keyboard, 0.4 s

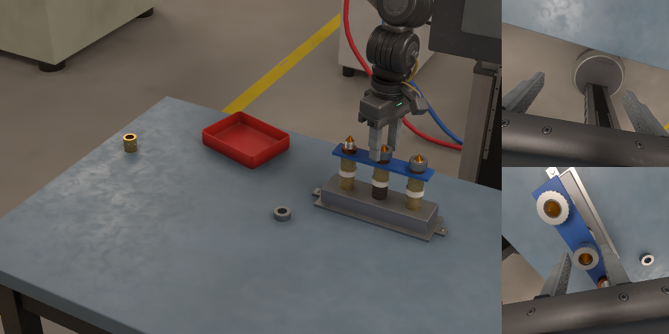R 244 850 1338, 0 100 0, -73 0 -69, 43. L 642 734 1357, 0 100 0, -89 0 46, 110. Base. Camera 1851, 0 55 83, 100 1 0

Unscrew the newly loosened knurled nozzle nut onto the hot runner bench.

R> a1 s1 e49
